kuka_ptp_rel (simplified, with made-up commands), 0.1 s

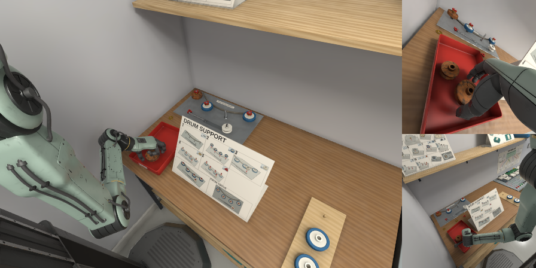R joints -58 -9 102 -37 -86 82, 367 235 33, 0 0 -100, 92 -39 0, 88, tips 20 3 149, 31 109 150, 8 109 150, -13 49 79. Torso joints 821. Base. Camera 123 -403 855, 45 47 -76, 62 -77 -10

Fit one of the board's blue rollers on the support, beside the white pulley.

PTP_REL {A1 0.00, A2 -0.04, A3 1.44, A4 0.03, A5 -1.12, A6 -0.84}
GRIP(88.0)
